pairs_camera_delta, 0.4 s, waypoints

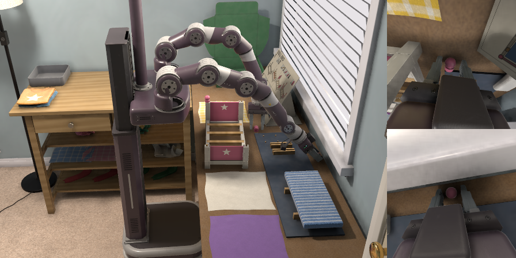R 556 118 1951, 69 61 38, 4 50 -87, 45. L 320 -11 2190, 0 95 30, 99 4 -10, 45. Base. Camera 1876, -2 -86 -50

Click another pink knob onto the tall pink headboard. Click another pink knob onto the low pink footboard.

R: position x=+0 y=+1 z=+0 grip=-12 | L: position x=+0 y=+1 z=+0 grip=-12
